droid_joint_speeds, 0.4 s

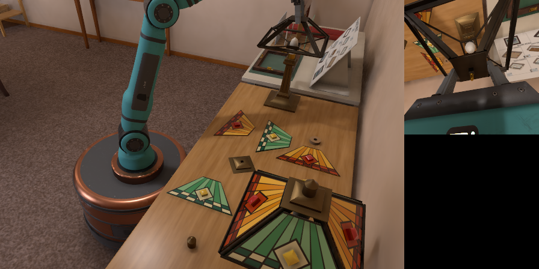R joints -57 12 66 -8 92 38, 487 600 406, 20 6 -98, -32 95 -1, 67. Base. Camera 1061 -620 809, -53 58 -62, 74 68 1

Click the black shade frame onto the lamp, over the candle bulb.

[0.00, -0.04, 0.21, 0.00, -0.17, 0.02, 0.48, 0.000, 0.000, 0.000]
